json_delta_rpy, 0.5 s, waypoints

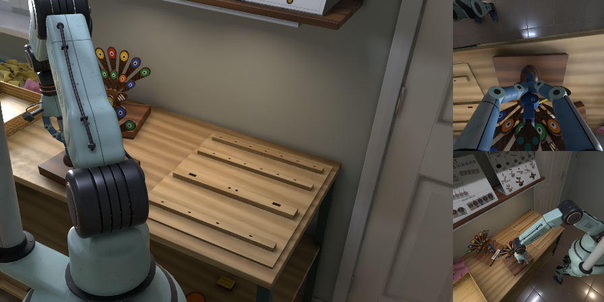R 332 468 167, 5 -3 -100, 59 81 0, 2, tips 0 -7 145, 6 1 145, -12 8 146. Base. Camera -489 -472 919, 74 38 -56, 47 -88 3

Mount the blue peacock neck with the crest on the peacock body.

{"arm": {"position": {"x": 0.1, "y": 0.1, "z": -2.3}, "rotation": {"roll": 0.0, "pitch": -0.7, "yaw": 0.0}, "grip": 0.05, "thumb": {"thumb_x": 0.0, "thumb_y": -4.3, "thumb_z": 0.1}, "index": {"index_x": 3.2, "index_y": 2.1, "index_z": 0.1}, "middle": {"middle_x": -3.4, "middle_y": 1.2, "middle_z": 0.1}}, "base": {"forward": 0.0, "left": 0.2, "turn_left": 0.0}}
